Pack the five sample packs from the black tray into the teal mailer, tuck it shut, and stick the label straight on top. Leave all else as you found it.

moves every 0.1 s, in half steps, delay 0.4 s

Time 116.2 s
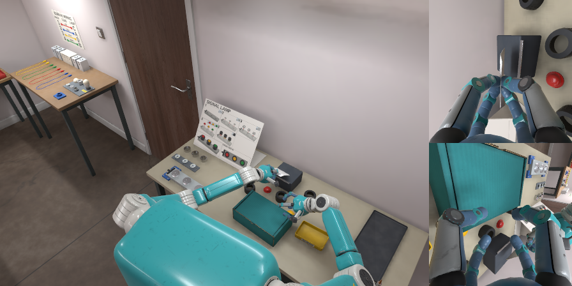C540 R559773455441565548509446584050t500467623i530500623m500530622r470500623e593744356 L555771501567550555522557421001t500508623i507500623m500493623r493500623e452755449

R493500503500496500500i500500501m500501501r500500501 L443500434505500495500e445536455
R493500503t500504499i494500499m500495499r506500499 L456500431503500495500e457532453
R493500505500498500500t500503500i497500500m500497500r504500500 L475500427503500497500e476526452
R492500506502498500500t500503499i496500499m500496499r504500499 L493500421t500491496i489500494m500513493r511500494e495522450
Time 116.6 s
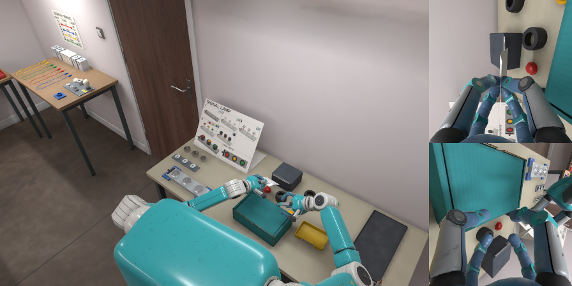C540 R558774456439565547507446584042t500472623i527500622m500526622r473500622e592744359 L539772488568546557524559423001t500507622i506500623m500493622r493500623e436767442

R493500505502496500500t500506498i492500497m500492497r508500497 L504498417t500493496i491500495m500511494r509500495e509518449
R495500503t500499500i499500500m500500501r501500500 L510498420e515516450
R496498501t500502500i496500499m500496499r504500499 L507498452e511508470
Rt500500502i501500502m500501502r498500502 L502498482
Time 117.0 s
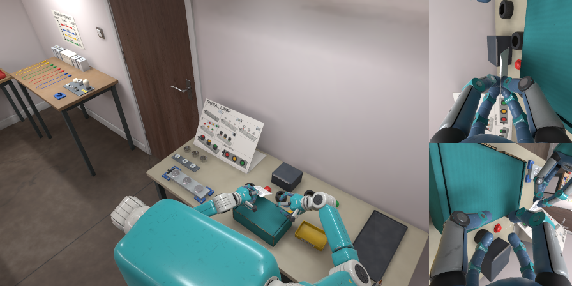C540 R557774457438565545505446584035t500475623i524500623m500524623r477500623e591744360 L530772473570542558526561425001t500507622i506500623m500493622r493500623e426774432

Rt500501500i498500500m500498499r502500500
R500498500t500505498i492500497m500492497r508500497
Rt500501501i501500501m500501501r499500501
R498498502t500502501i499500502m500500502r501500502 L500500498
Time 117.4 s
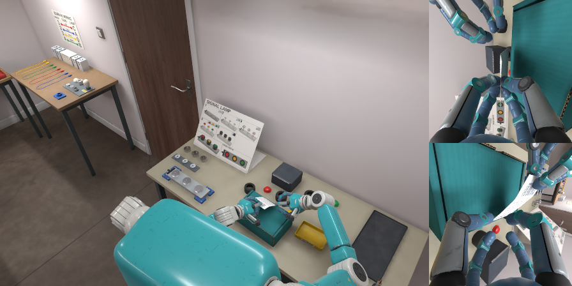C540 R555775458437564545504445584030t500478622i520500622m500521622r480500622e590744362 L532772458569542559527561425001t500507623i507500623m500493623r493500623e428777423

R485510511t500502501i499500502m500499502r501500502 L503512497
R472524523498498500500t500505500i496500500r504500500 L503524495500498500500
R467528529t500505500i496500500m500495500r504500500 L498532491i491499495m500512493r508499496
R466522531t500501499i498500499m500498499r502500499 L492534488500498500500
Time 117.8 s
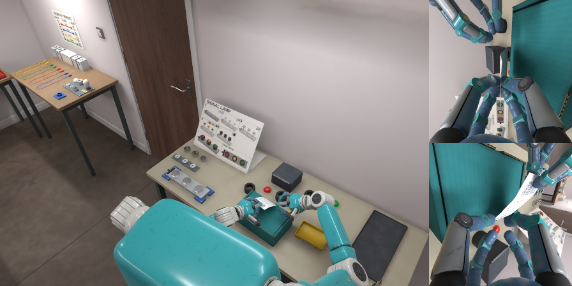C540 R555775458437564545504445584022t500481622i516500621m500516621r484500621e590744362 L532772458569542559526561425001t500507623i507500623m500493623r493500623e428777423

R467520529t500504498i493500497m500493497r507500497 L490534488
R470518526t500502500i499500500m500498500r501500500 L490530488
R475516519t500503499i496500498m500496498r504500498 L492526492e485502495
R480516514t500505497i492500496m500492496r508500496 L493518494
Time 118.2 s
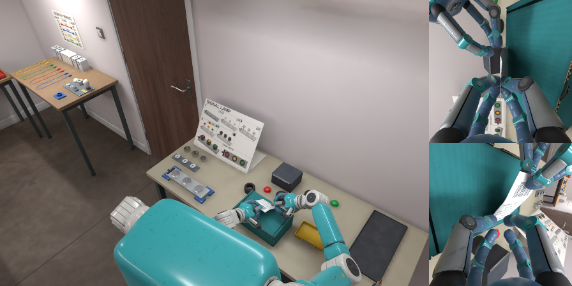C540 R551779463437565543503446584018t500485623i515500623m500516623r485500623e586744366 L532777457569542559527561425001t500507623i507500623m500493623r493500623e428778420

R488516510t500508496i487500493m500487493r513500493 L497510497
R493516503i490500495m500490495 L498506498
R498516500t500502499i496500498m500496498r504500498
R500516498t500494503i506500503m500506503r494500503 L500498500t500494497i493499497m500510495r506499497
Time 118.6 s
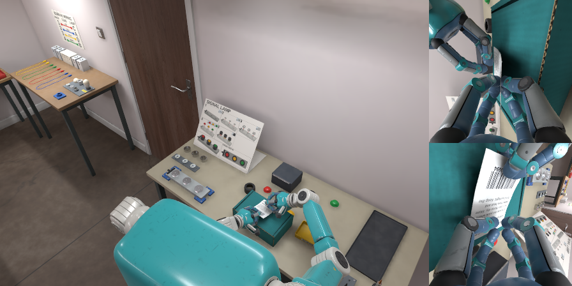C540 R544784468437565543503446584011t500488622i511500622m500512622r489500622e580745372 L530784455569542560527561426001t500507623i507500623m500493623r493500623e424779417

R498510498t500496503i506500504m500505503r493500504 Lt500498499i498500499m500503498r502500499
R498508498t500496502i504500502r494500503 Lt500501500i501500500m500499500r499500500
Rt500500501i496500498m500496498r499500500 Lt500502500i502500500m500498500r498500500
Rt500502499i492500496m500491496r503500498 Lt500504500i503500500m500497500r496500500
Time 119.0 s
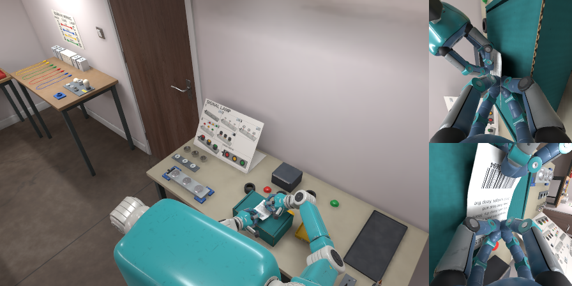C540 R543788470437565543503446584003t500492620i506500620m500508620r494500619e577746374 L530786454569542560527561426001t500507623i507500623m500493623r493500623e423779416

Rt500501500i494500498m500493497r501500500 Lt500505500i504500500m500496500r495500500
Ri498500499m500497499r499500501 Lt500508501i507500500m500494500r491500501
Rt500499501i500500499m500499500r497500502 Lt500509501i505500500r490500501
Rt500498501i501500500r496500502 Lt500510502r489500502
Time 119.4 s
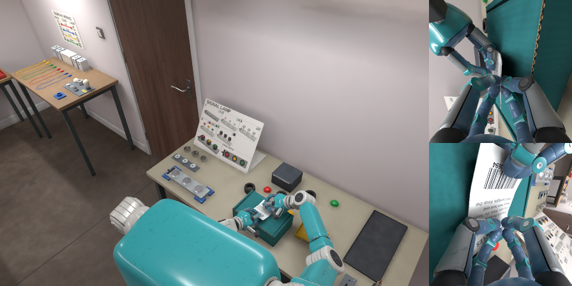C540 R543788470437564544503446584008t500491621i510500622m500512622r494500620e576746374 L530786454569542560527561426003t500508623i508500624m500491623r492500623e424779416

Ri502500501m500501500 Lt500511503r489500502
Rt500497501r495500502 Lt500511504r488500503
Rt500497502i502500501m500501500 Lt500511504
Rr494500503 Lt500508503i498500499m500501500r492500503
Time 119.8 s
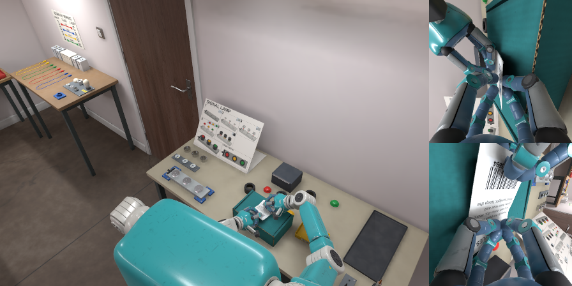C540 R543788470437564544503446584005t500492621i508500621m500509622r495500620e576746374 L530786455569542560527561426010t500510621i514500623m500486623r491500621e424779417

Lt500500501i493500496m500506497r502500499
Lt500495498i488500494m500512494r509500496
Rt500496502i501500501 L498498498t500496499i493500497m500507497r506500498
Rm500501501 L494494492t500498499i499500500m500501500r504500499
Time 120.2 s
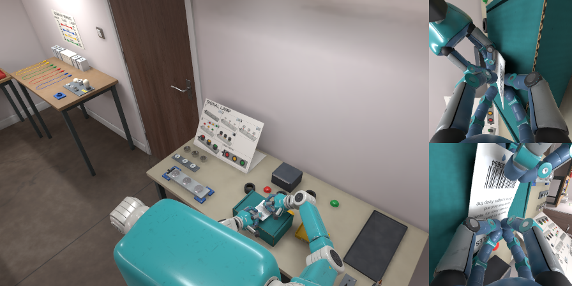C540 R543788470437564544503446584006t500491621i510500622m500511622r495500620e576746374 L530786455569542560527561426015t500514621i515500623m500485623r487500621e424779417

L487490485
L480488479t500501500i503500501m500497501r501500499
L476486480500500502500t500504501i508500502m500493502r497500500
L474486490496506509500t500507501i512500502m500489502r493500500
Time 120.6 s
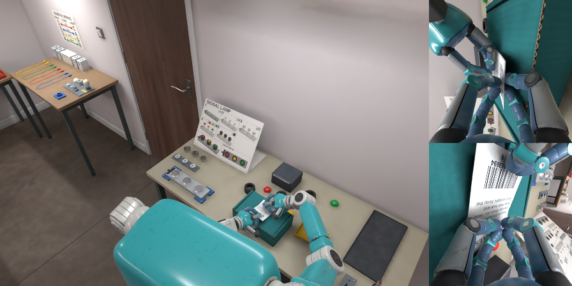C540 R543788470437564544503446584006t500491621i510500622m500511622r494500620e576746374 L530786454569542559527561426009t500515622i507500620m500492620r486500622e423779417

Rt500496502i501500500m500501500r493500503 L470484504492512517500t500506501i510500502m500491502
Rt500495503r492500503 L471486528486520528500t500510501i512500502m500488501r489500501e486478581
Rt500494503r491500503 L476490536486520528500i509500501e493474587
Rr490500504 L489492522493512515500
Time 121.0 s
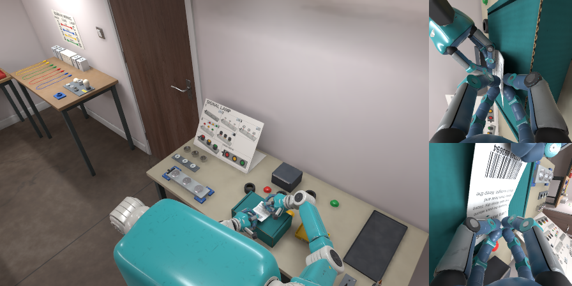C540 R542788470437564544503446584008t500491621i511500623m500512623r493500621e576746374 L527784451569542559527561425012t500514622i510500621m500489621r486500623e421779414

Rt500493503r489500504
Rr488500504
R500498500500500500500t500492504r487500505 L500498500
Rt500491504r486500505
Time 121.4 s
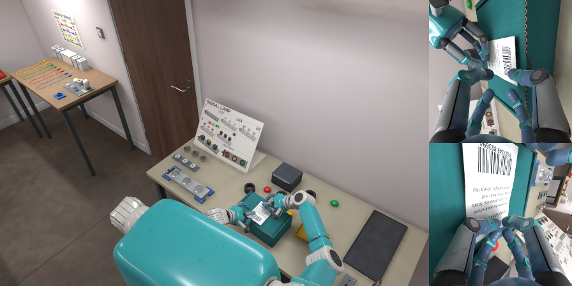C540 R542788470437564544503446584009t500491621i512500623m500513623r493500621e576746374 L521782455567558547508557418035t500525623i524500623m500476623r476500623e418776428

Rt500492504r487500504
Rt500493503
hold
Rr491500503
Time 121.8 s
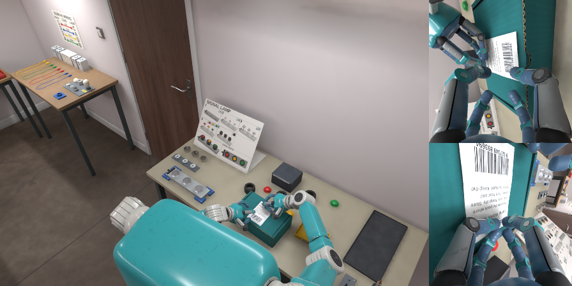C540 R542787470437564544503445584011t500489622i512500623m500513623r490500622e576746374 L520782455567559545506557418039t500527623i526500623m500474623r474500624e418775429

R501514496 L494500525497504505500
R503522495498502500500 L489502559495508511500
R503524495496502499500t500494502 L488508565496508509500
R504526493r492500504 L494514544
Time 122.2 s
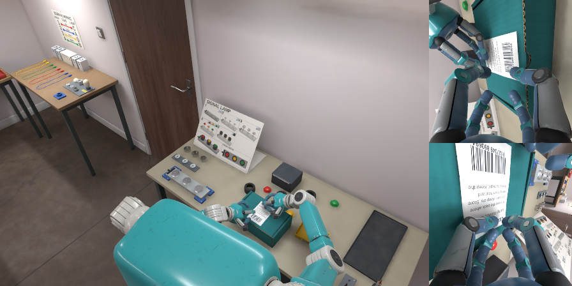C540 R542787470437564544503445584013t500487624i512500623m500513623r486500623e577746374 L520782455567559545506557418039t500527623i527500623m500474623r474500624e418775429

R502524492t500494502 L499520524
R499524487 L500520508
R486524478 L500516500
R473524465r490500504 L500510500500500502500r499500500
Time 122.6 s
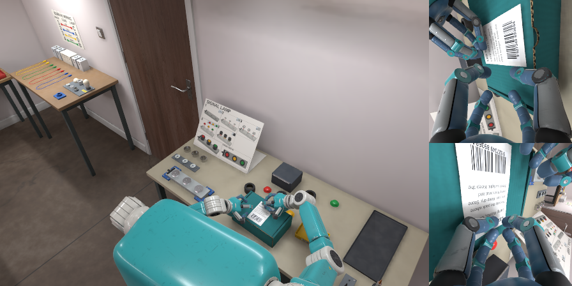C540 R542787470437563545503445583013t500487623i512500623m500513623r487500623e576746374 L519782463565563542500555417039t500527623i527500623m500474623r474500624e416772436

R465524457
R468524460t500492503 Lt500503501r497500501
R474522468r487500504 Lt500504502r496500501
R484522478t500491504r487500505
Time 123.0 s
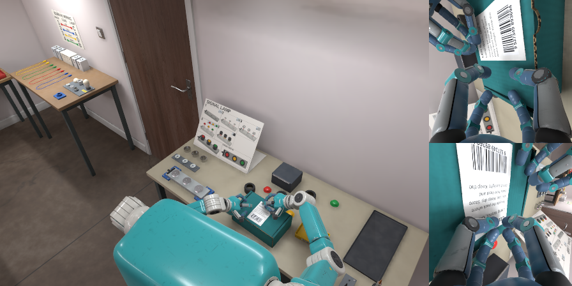C540 R542787469438564546504444583012t500488623i512500623m500513623r489500623e577747373 L518786467566564541499555416038t500525622i527500623m500474623r475500623e415772437

R482522478r486500505 Lt500505502r495500501
R472524469t500490504
R466524462t500490504 Lt500506502r494500501
R464524459r486500505 Lt500507502r494500502
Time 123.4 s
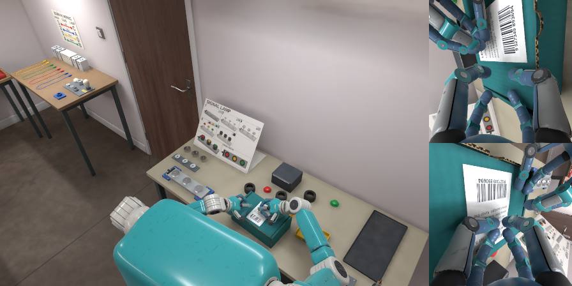C540 R536787463438564546504444583011t500489622i512500623m500513623r490500622e579751366 L518786467565564540498555416037t500524622i527500623m500474623r476500622e415771437

R473524467t500490504r485500505 Lr493500502
R484524480 Lt500508502
R497522493r485500505
R507522504t500490504r485500505 Lt500509502r492500502
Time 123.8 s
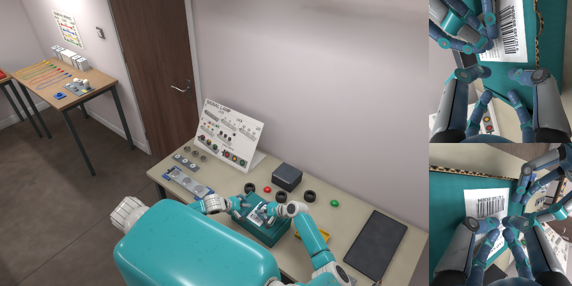C540 R532788459438564546504444583012t500488622i512500623m500513623r489500623e580753363 L518786467565564540498555416037t500524622i527500623m500474623r476500622e415771437

R519522515r484500505
R532522530 Lt500509502r492500502
R543520538r483500505
R545520539
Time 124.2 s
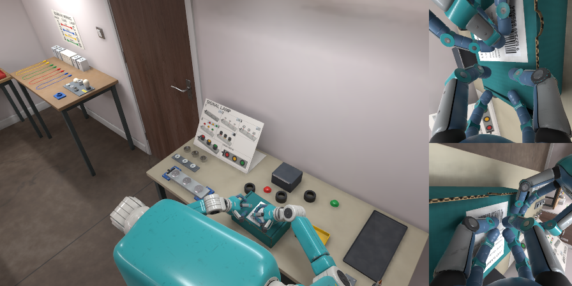C540 R529788456438563546504444583012t500488623i512500623m500513623r489500623e580754361 L518786467565564540498555416037t500524622i527500623m500474623r475500622e415771437

R545520537r482500505 Lt500509503
R547522537t500490504 Lr492500502
R542522532r482500505
R534522524r481500505 L500510500
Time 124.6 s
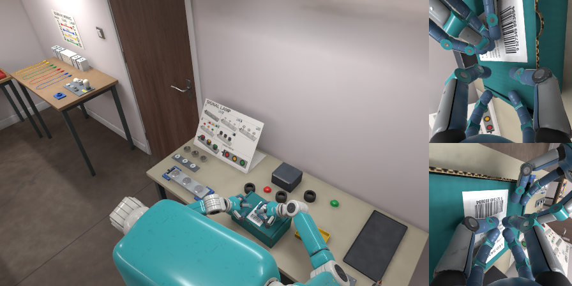C540 R533787461437563544504445583012t500488623i512500623m500513623r489500623e579752365 L518786467566564541499555416039t500526623i527500623m500474623r474500623e415771437

R525522516
R517522508 L500510500t500509502
R514510503r481500505 L500498500
R512496503 L500480500
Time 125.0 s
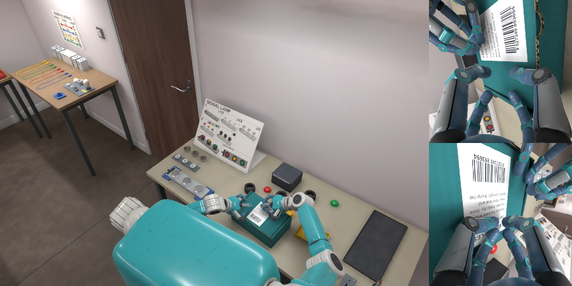C540 R541787469437563544503445584012t500488623i512500623m500513623r489500623e576747373 L518786467566563541499555416039t500526623i527500623m500474623r473500623e415771437

R510492500 L502478500r495500501
Rt500495502r486500504 Lt500498499r503500499
Rt500498501r490500503 L498494498t500494499r506500499
Rt500501500r493500502 L498496500t500493498r506500499
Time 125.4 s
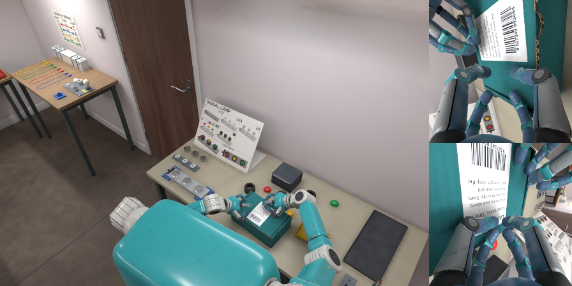C540 R543787471437564544503446584013t500486623i512500623m500513623r487500623e576745375 L518786467565564541499555416041t500528624i527500623m500474623r471500624e415771437

Rt500502499r495500502
Rt500504499r496500502 Lr502500499
Rt500505498r498500501 L500498500
Rt500505498r499500501
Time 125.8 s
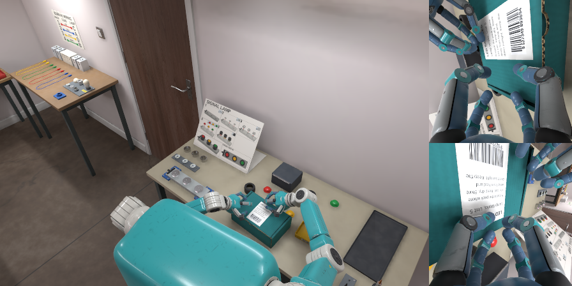C540 R544785471437564544503446584020t500480626i512500623m500513623r479500626e576745375 L518783467565564540498554416044t500531624i527500623m500474623r470500624e416771438

Rr500500501 L502498500
Rt500502499r501500500
Rr501500499
Rr502500499 L498498498
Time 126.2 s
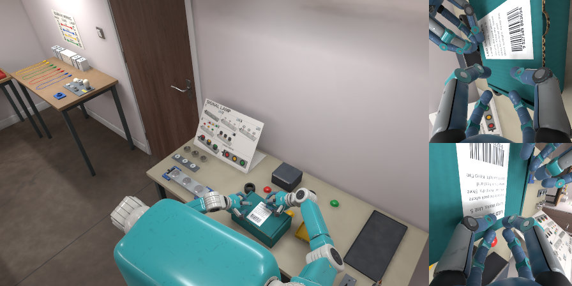C540 R544786471438565544503446584016t500484625i512500623m500513623r481500626e576745375 L518783467565564540498554416040t500527623i527500623m500474623r473500623e416771438

R498494498t500497500i504500500m500503500r498500499 L498494498t500503500i504500500m500496500r496500500
R499478496r497500499 L498480498e501494513
R499462487500504500500t500495500i506500500m500505500e526494483 L496466501t500505500i506500500m500494500r494500500
R499456469500510500500t500494500i507500500m500506500r496500499 L491464504
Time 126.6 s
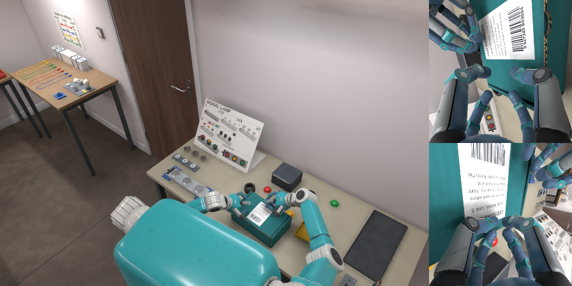C540 R544786471438565544503446584013t500487623i512500623m500513623r483500625e576745375 L519783467565564540498554416040t500527623i527500623m500474623r473500623e416771438

R499458449502516500500i505500500 L487468505500500498500t500505500i505500500m500495500r495500500
R498460434502520502500t500492499i508500500m500509500r493500499 L483472504i504500500m500496500r496500500
R496458427502522502500t500495500i505500500m500505500r496500500 L478476505t500505500i505500500m500495500r495500500
R496458427502524500500t500490500i510500500m500510500r490500500 L479476510500500498500t500504500i504500500m500496500r496500500
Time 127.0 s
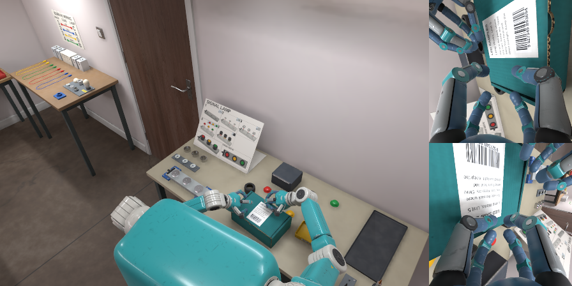C540 R544782470438565544504446584019t500484623i516500623m500516623r482500624e579744373 L518779467565564540498554416047t500530623i530500623m500470623r470500623e416770440

R496458427500524500500t500495500i506500500m500505500r495500500 L479476510t500505500i505500500m500495500r495500500
R495458429500522502500t500490500i511500500m500511500r489500500 L480476508502500498500t500504500i504500500m500495500r496500500
R496458427502522502500t500496500i505500500m500505500r495500500 L480474508t500505500i505500500m500494500r495500500
R496460427502524502500t500489500i511500500m500512500r488500500 L480474508500500498500t500504500i505500500r495500500
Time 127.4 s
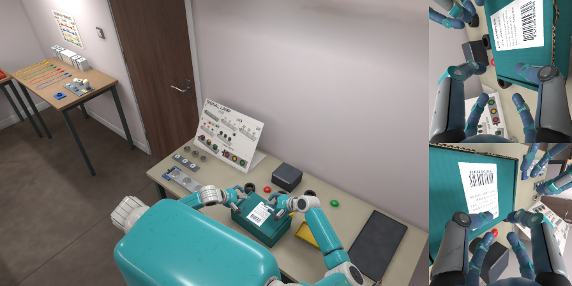C540 R544774458445564554517445582034t500476623i523500623m500524623r476500623e589747358 L515774469566564540499554416057t500536623i536500623m500465623r464500623e414768442

R495460429502524502500t500496500i505500500m500505500r495500500 L480474508t500505500i506500500m500495500r494500500
R495458429502522500500t500489500i512500500m500512500r488500500 L480476508500500498500t500504500m500496500
R496464438500520500500t500492500 L482478508
R498480465t500493500
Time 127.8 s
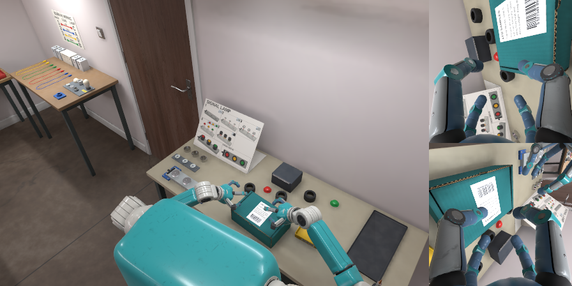C540 R545765442455563563532445577053t500467623i533500623m500533623r467500623e595749343 L510769471566563541499555417068t500541623i540500623m500459623r460500623e411767444

Lr499500500
R500498500500500500500m500502500 L500498500
hold
hold
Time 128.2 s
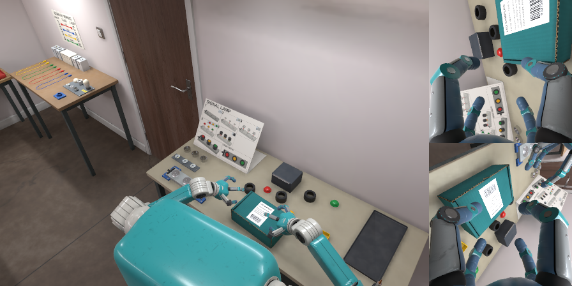C540 R545757428466562571545444570073t500456623i543500623m500543623r457500623e597751331 L506764473567562541500555417078t500546623i546500623m500454623r454500623e408765446

hold
hold
hold
R498498500
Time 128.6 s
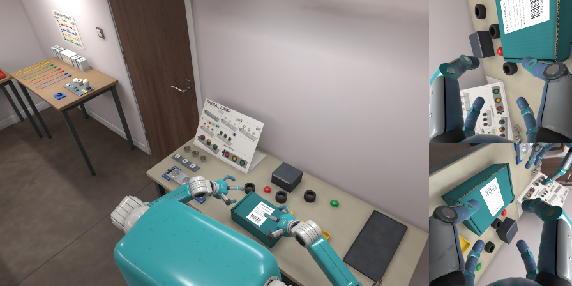C540 R545756427467562571546445569080t500454623i546500623m500546623r454500623e597751330 L506764473567562541500555417079t500546623i546500623m500454623r454500623e407765446

hold
hold
R500498500
hold
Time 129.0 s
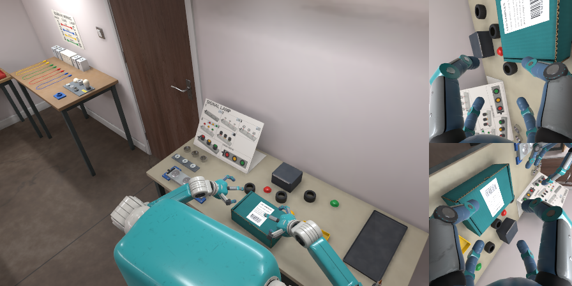C540 R545756427467562571546445569080t500453623i546500623m500547623r454500623e597751330 L506764473567562541500555417079t500546623i546500623m500454623r454500623e407765446

hold
hold
hold
hold
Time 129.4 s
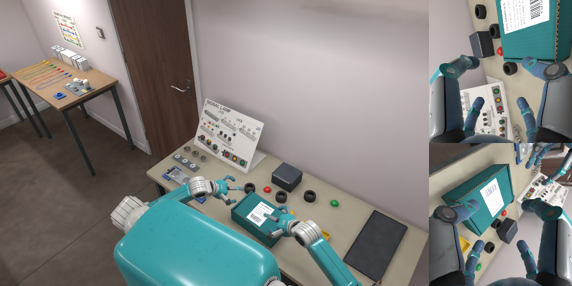C540 R545756427467562571546445569080t500453623i546500623m500547623r454500623e597751331 L506764473567562541500555417079t500546623i546500623m500454623r454500623e407765446

done
